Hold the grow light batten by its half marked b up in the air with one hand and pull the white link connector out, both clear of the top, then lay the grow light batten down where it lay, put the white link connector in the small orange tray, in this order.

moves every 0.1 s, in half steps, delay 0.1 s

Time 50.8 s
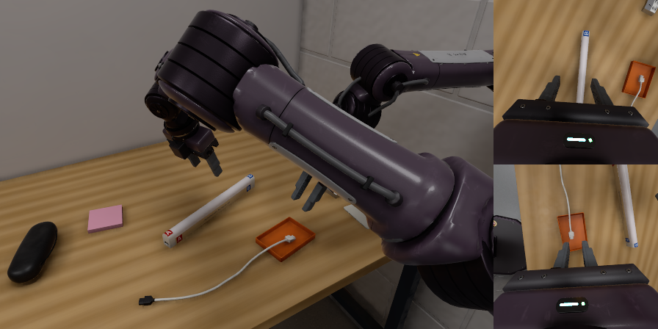C531 R524611396465593505443474578024e620545408 L473609427526591532578500438060e492526334

hold
hold
hold
hold
hold
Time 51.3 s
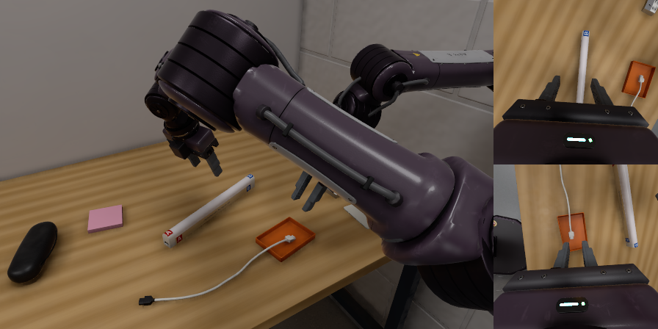C531 R524611396465593505443474578024e620545408 L473609427526591532578500438060e492526334

hold
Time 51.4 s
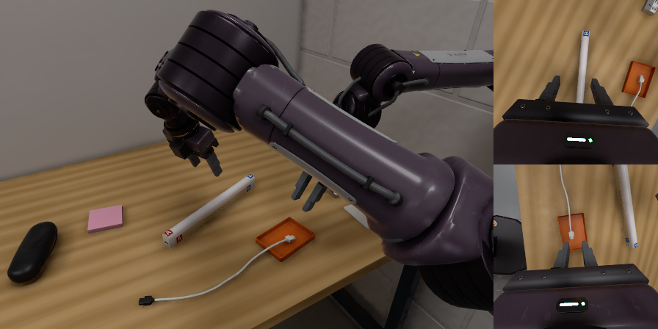C531 R524611396465593505443474578024e620545408 L473609427526591532578500438060e492526334

hold
hold
R504498498
done
